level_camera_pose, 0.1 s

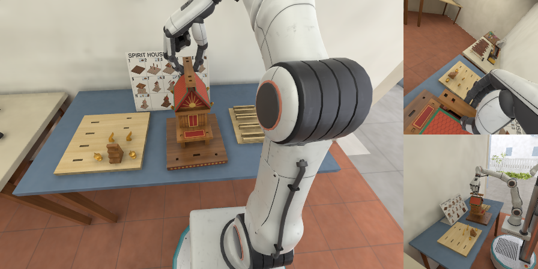R -47 281 518, 1 100 0, -99 1 -14, 27, tips 21 39 176, 34 87 178, 9 87 178, -15 61 80, -31 59 72. Base. Head -4 51. Camera 615, 0 78 63, 100 0 0
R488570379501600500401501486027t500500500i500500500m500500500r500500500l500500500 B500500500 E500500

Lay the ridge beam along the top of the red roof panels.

R488571380501600500401501486012t501515496i499494498m499494497l501500500
